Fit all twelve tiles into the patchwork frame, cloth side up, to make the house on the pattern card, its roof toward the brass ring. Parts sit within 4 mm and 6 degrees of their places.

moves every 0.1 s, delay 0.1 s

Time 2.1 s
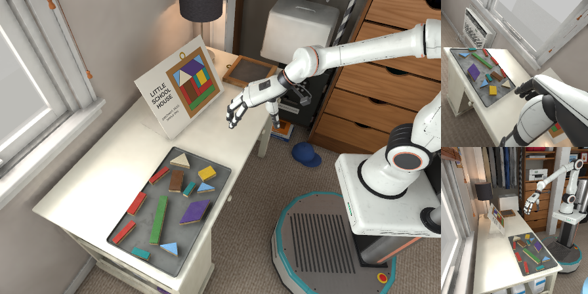C553 R538687421499600500400499504136t521485675i530648677m506649678r482650673l460647646e652579379

hold
Ri499500500m500498500
Ri497500500m500473498r500485502l500497502
Ri494500500m501437479r501441491l502469509
Ri493500499m502424446r502417458l509424494
Rm503447440r503432425l510415454
Rm502479459r502471436l506448436
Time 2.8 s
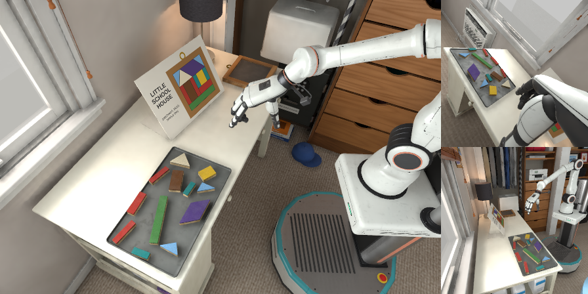C553 R538687421499600500400499504109t521484675i524647677m507582652r483586659l464606654e652579379

R500500500m501496485r501495468l501487452
Rm500499491r501500493l500502483
Rr501500497l501500495
Rm500500495l501500497 B503499500
R501499500l501500497 B512495500
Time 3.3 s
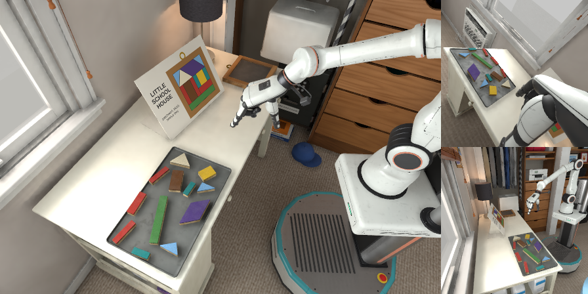C553 R538688421499600500400499504097t521484675i522643678m509562607r486557595l469554589e652579379

B523490500
Rl500501498 B534486500
B543482500
B550479500
B556477500
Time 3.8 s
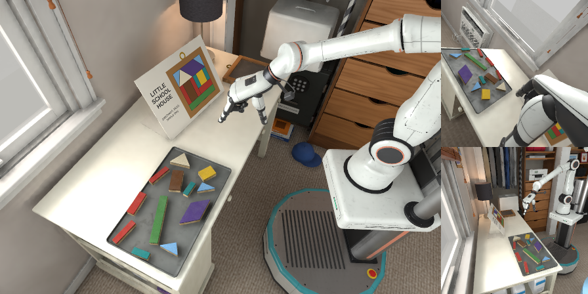C553 R524687428499600501400499504097t521484675i522643678m509562605r486557594l470555585e638579385

B559476500
B560476501
B556477501
B551479500
B545482500
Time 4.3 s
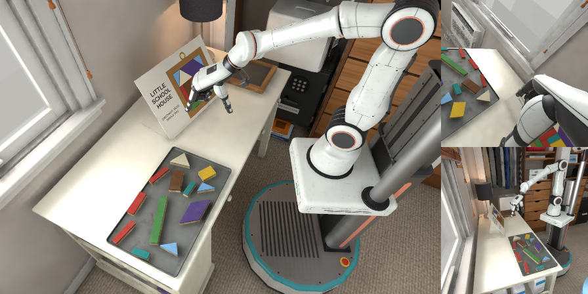C553 R493687442500600500400500504097t521484675i522643678m509562605r486557594l470555585e607579400

B538485500
B527489500
B515493500
hold
hold
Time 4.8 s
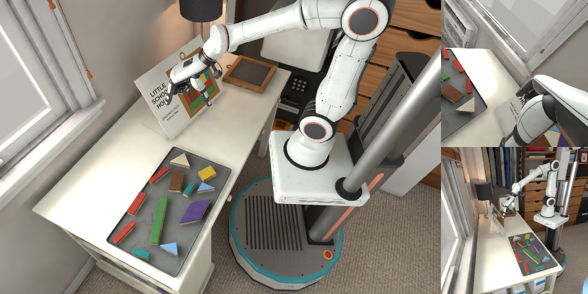C553 R475687450500600500400500504097t521484675i522643678m509562605r486557594l470555585e589579407

hold
hold
hold
hold
hold
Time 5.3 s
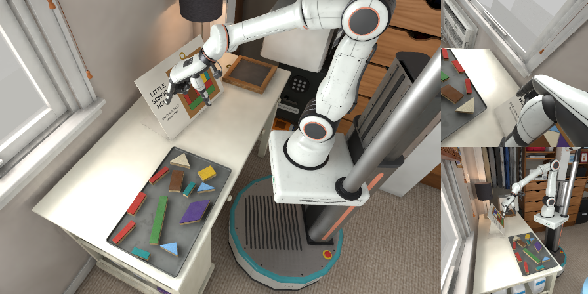C553 R476687450499600500400499504097t521484675i522643678m509562605r486557594l470555585e589579408

R501503500e500503500
R500509500e500510500
R500517500e500517500
R500523500e499521501
R501526500e498521501
R501524500e499520501
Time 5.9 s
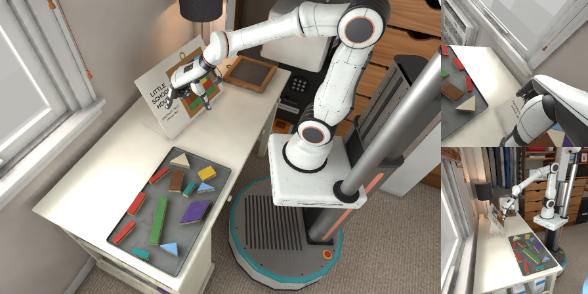C553 R475695450500600500400500504097t521484675i522643678m509562605r486557594l470555585e589585408

R500520500e500520500
R500518500e501520500
R501518500e501520499
R501518500e501520499
R500517500e501520499
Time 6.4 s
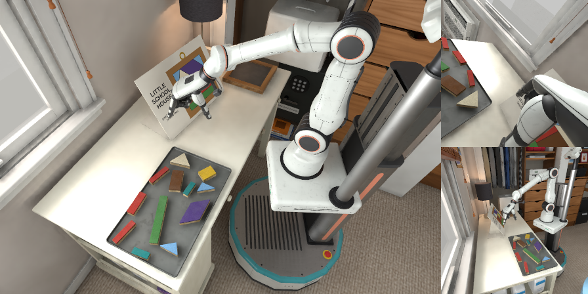C553 R476707450500600500400500504097t521484675i522643678m509562605r486557594l470555585e589596408

R500513500e502520499
R500506500e502512499
hold
hold
R501501500
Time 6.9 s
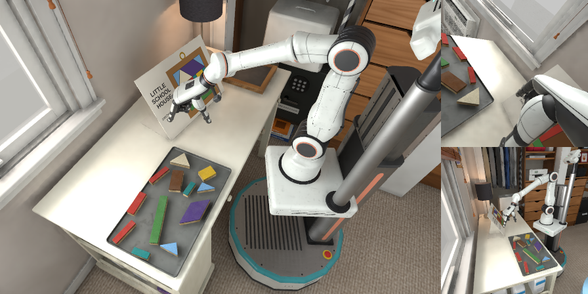C553 R475712450499600500400499504097t521484675i522643678m509562605r486557594l470555585e589604408

hold
Rt500502501i499500500
R502500496500502500500t500507501i500494500
R503501491500505499500t500511501i500490500
R504502486500507499500t500513501i500489500
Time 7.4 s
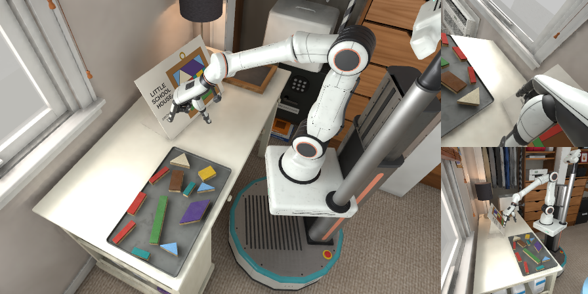C553 R476713449500600500400500505094t521486676i521641678m509562605r486557594l470555585e590603407

R505502483500509499500i500490500
R506503482500510499500i500489500
R506502481500510499500t500504498i500490499
R506503479500510499500t500509500i500490500
R506503479500510499500t500511500i500488500
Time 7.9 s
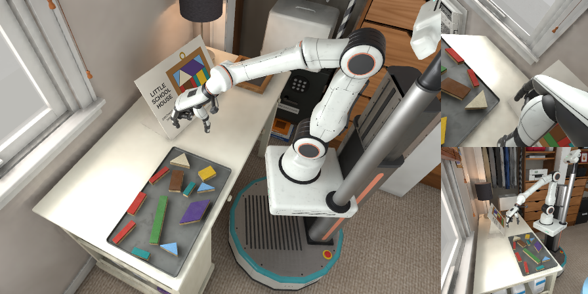C553 R479714440501600500403501522070t522501677i522622678m509562605r486557594l470555585e597604405

R506503480500511499500t500512500i500488500
R506503480500511499500t500510500i500488500
R505503480499511499500t500510500i500488500
R506503480499511499500t500510500i500495500
R506503480499510499500t500510500i500495500
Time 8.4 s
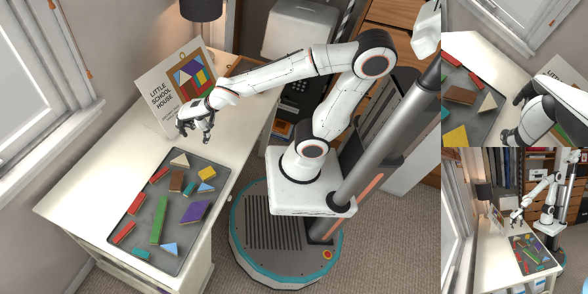C553 R482716429502600499409503542043t522518677i522603678m509562605r486557594l470555585e603605406

R506503480499510499500t500511500
R506504481499510498500t500501500i500499500
R506504481500510498500t500507499i500490498m500500499r499500499l501500499
R505503480500511499500t500502500i500499500m500500501r499500500l501500500
R506503480499511499500t500505500m500500501
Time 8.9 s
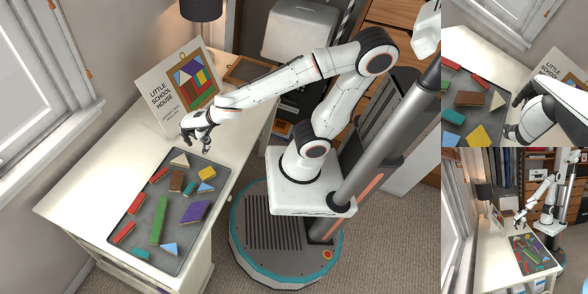C553 R485718418503600498419504559029t522529677i522598678m509562605r486557593l470555585e603605409

R506504481499510498500t500505499i500497499m500501500
R506504481499510498500t501515497i501485497m500500496r500501497l500501497
R506503480499510499500t499501500i499501500m500500501r500500501l500501500
R506503480498510499500m500500502r500500501l500500501
R506504481498510499500t499493502
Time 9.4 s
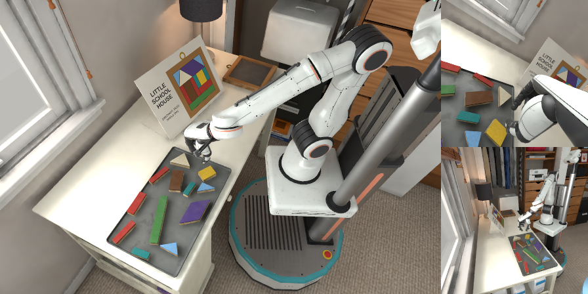C553 R488719407503600496433505574012t522542675i523589676m509562603r486557592l470556583e599604410

R506504480498511498500
R506504480499511498500
R506503480499510499500
R506504481498510499500
R506503481498510499500
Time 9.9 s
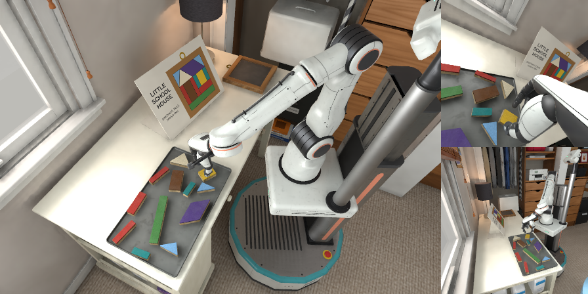C553 R491721396503600494450507586024t521534677i521597678m509562606r486557594l469556585e592604409

R506504481499510498500
R506505480498510498500
R506506481498510499500
R506507482499510499500
R506509483499509499500
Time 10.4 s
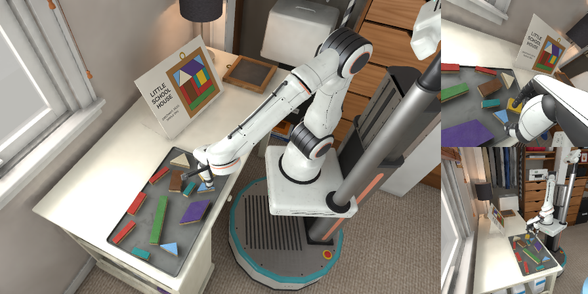C553 R494724385502600491468509594024t521534677i521597678m509562606r486557594l469556585e584604405

R505511485498508499500
R504511491498505499500
R502510496499503500500
R501506499
hold
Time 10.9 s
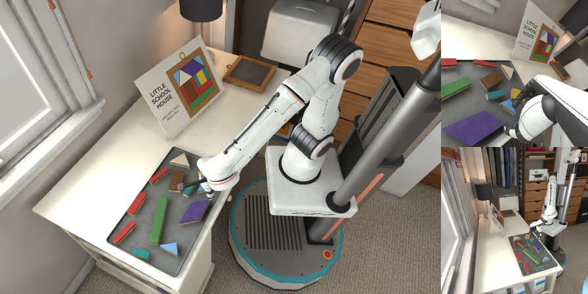C553 R496729378501599490481510598024t521534677i521597678m509562606r486557594l469556585e577605400

R500499501
hold
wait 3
R501499501
hold
hold
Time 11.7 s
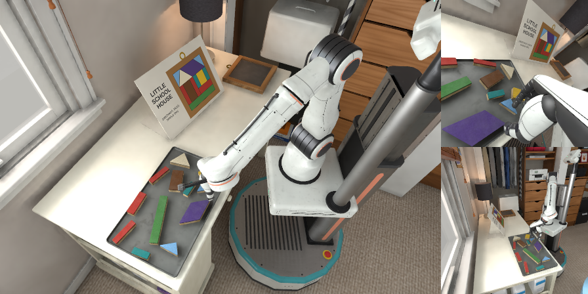C553 R496730378501599490481511598024t521534677i521597678m509562606r486557594l469556585e577605400

hold
R499503500499500500500
R498506499
R499507500
R500506500
R501505501
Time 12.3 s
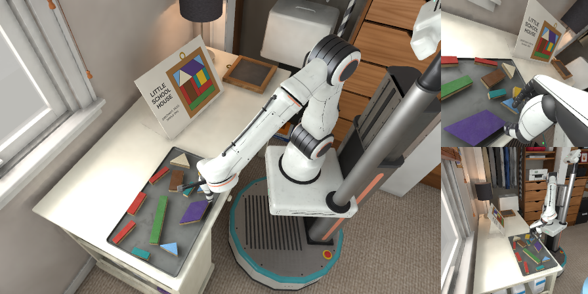C553 R496732377502599489481511598024t521534677i521597678m509562606r486557594l469556585e576605399

R500503501
R497501501
R494501501i500502501
R492501501
R493501501
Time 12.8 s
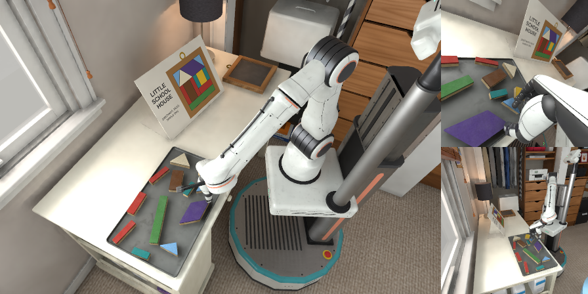C553 R494733377501599489481511598023t521534677i521596678m509562606r486557594l469556585e574605398

R496500501i499503501
R498499502
R497497506501500501500
R495496511503500501500i500502500
R493495514505500501500i500500499
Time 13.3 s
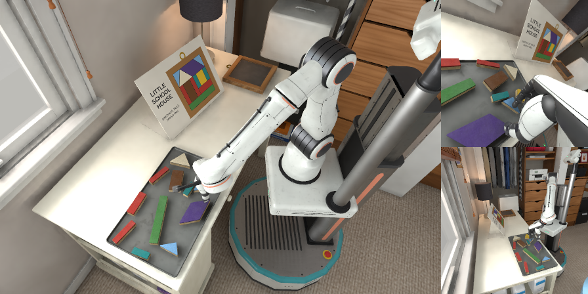C553 R492733378501599490481510598025t521534677i521599679m509562606r486557594l469556585e573606398

R493496514505500501500i500499499
R494496513505500501500
R494496513505500501500
R496497508
R499499503501500501500
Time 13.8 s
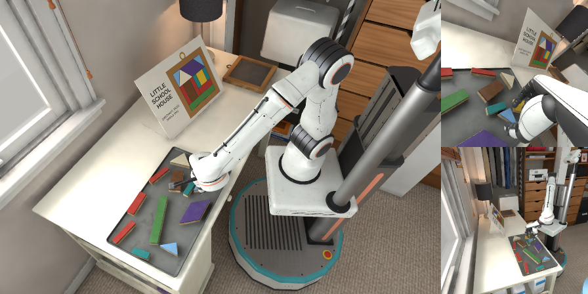C553 R488730386500600499481501598024t521534677i521598678m509562606r486557594l469556585e571606397

hold
hold
R501501502
R502504504501501501500
R501506504
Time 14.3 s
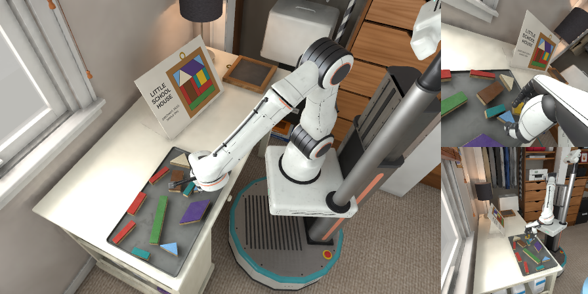C553 R488731387499600500481500598024t521534677i521598678m509562606r486557594l469556585e571606397

R501508502500500500500
R501510501
R501511500
R500509500
R500506501
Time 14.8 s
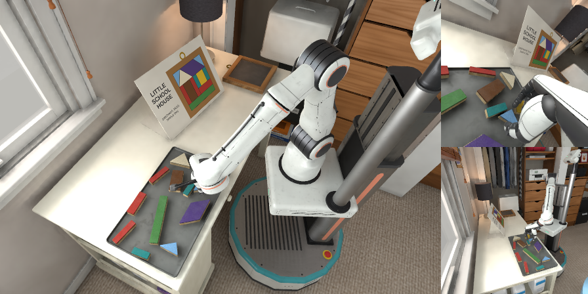C553 R488736387499600500481500598024t521534677i521598678m509562606r486557594l469556585e569607396

R500503501
R501501501
hold
Rt500504500i500498500
Rt500506500i500496500
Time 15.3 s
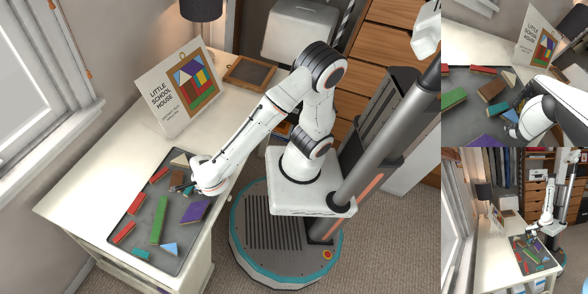C553 R488738387499600500481500598024t521535677i521598678m509562606r486557594l469556585e567607395

Rt500506500i500496500
Rt500506500i500495500
Rt500505500i500495500
Rt500502499i500499499
Rt500505498i500495498m500500498r500500499l501500498
Rt501509497i501492498m500499495r500500496l501501496
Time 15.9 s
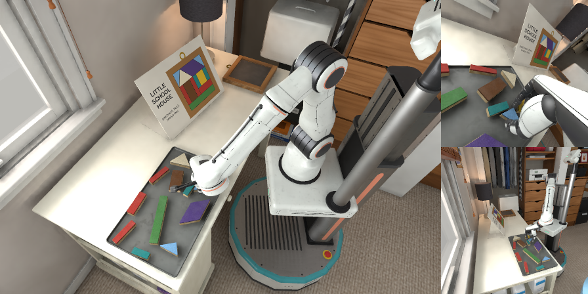C553 R488737387499600500481500598015t521541677i522594678m509562606r486557594l469556585e568607395

Rt501510497i501491498
Rt501509498i501491498m500500495r500500496l501501496
Rm500500495r500500496l501501497
Rr500501496l501501497
Rm500500496r500501496l500501497
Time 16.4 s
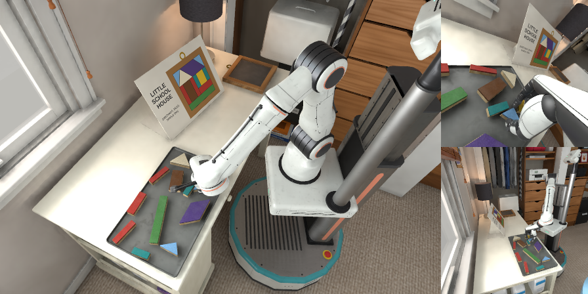C553 R488738387499600500481500598014t521542676i522594678m509562598r486557588l470557579e567607395

R500498501m500500496r500501496l500501497
R500490501
R501481501m500500496r500501496l500501497
R502475503
R502474509m500501497r500502498l500501497
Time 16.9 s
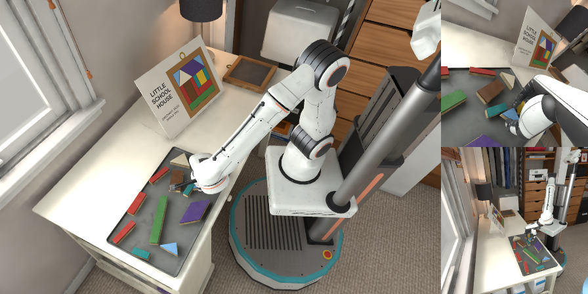C553 R488734387499600500481500598014t521542676i522594678m509562592r486558582l469559575e570606396

R505478523
R510483536m500502499r499502499
R513489546
R513494551
R514498551
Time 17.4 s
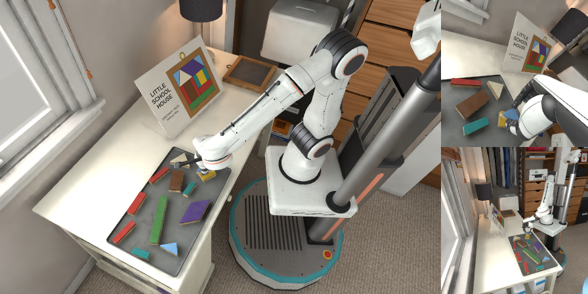C553 R492723402499600499481500598015t521542676i521594678m509564589r486560580l469560572e583604405

R514499551
R514500552
R513500551
R513500552
R514499551
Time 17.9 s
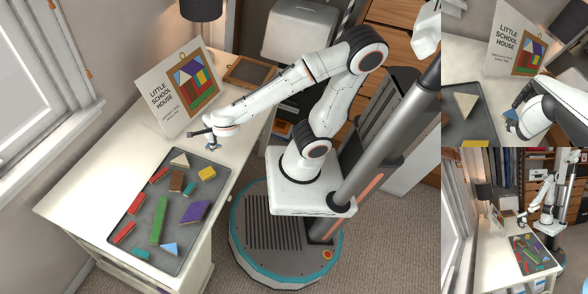C553 R499723430499600499481501598015t521542676i521594678m509564589r486560580l469560572e598604409

R514499551
R514500552
R514500552
R513500551
R513500551502501501500
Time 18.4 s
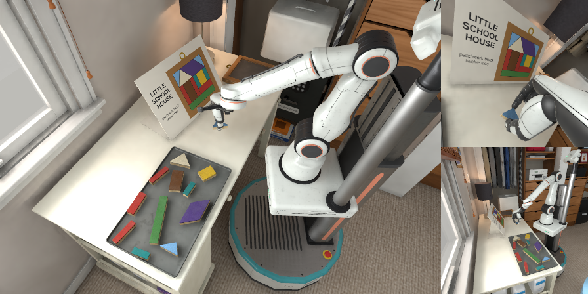C553 R507723458499600499481501598015t521542676i521594678m509564589r486560580l469560572e603605404

R513500550
R514500551
R513499551
R514499552
R514499552
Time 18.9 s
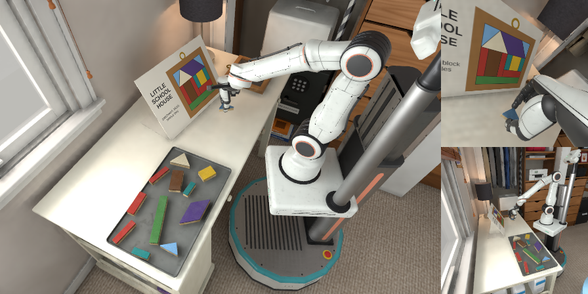C553 R514723486498600499481501598015t521542676i521594678m509564589r486560580l469560572e596604403

R514500552
R513500552
R513499552
R514499552
R514499551
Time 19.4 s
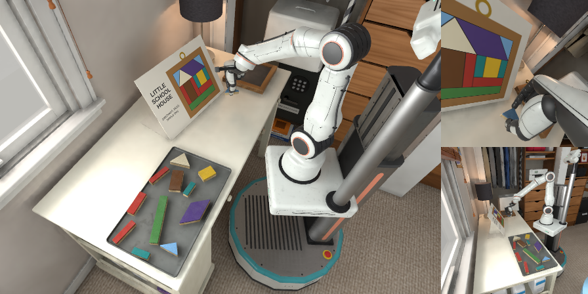C553 R521723514499600499481501598015t521542676i521594678m509564589r486560580l469560572e585604413

R514499552
R513499552
R513499553
R514500553
R515500552
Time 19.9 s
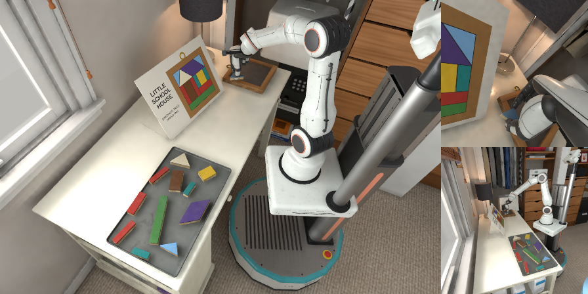C553 R529723542499600499481501598015t521542676i521594678m509564589r486560580l469560572e578607430

R514500552
R514499552
R514500552
R513501550
R511504545
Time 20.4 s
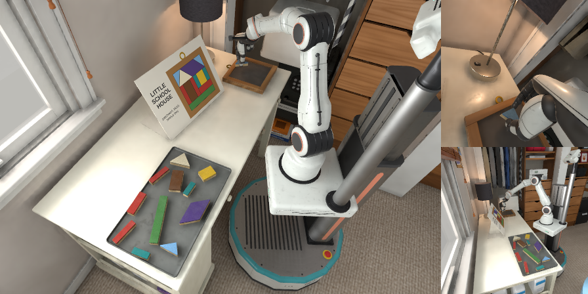C553 R537723570499600499481501598015t521542676i521594678m509564589r486560580l469560572e576615450

R510505539
R507508528
R505509517
R501506508t500508498i502490498r500501499
hold
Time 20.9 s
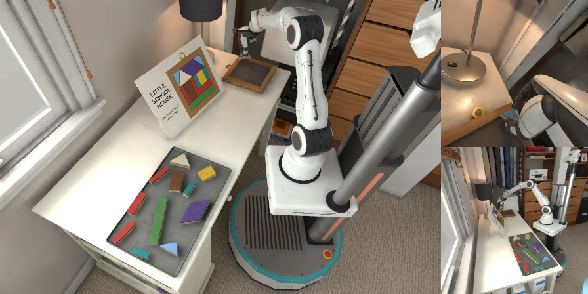C553 R542726588499600499481500598015t521542676i521594678m509564589r486560580l469560572e575625464

hold
R500499499
hold
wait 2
R500499498
hold
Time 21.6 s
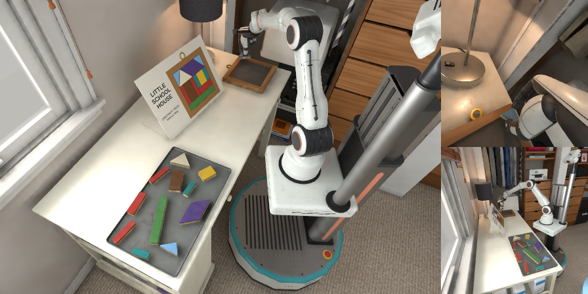C553 R542727589499600501481499598015t521542676i522593678m509564589r486561579l469560572e575625464

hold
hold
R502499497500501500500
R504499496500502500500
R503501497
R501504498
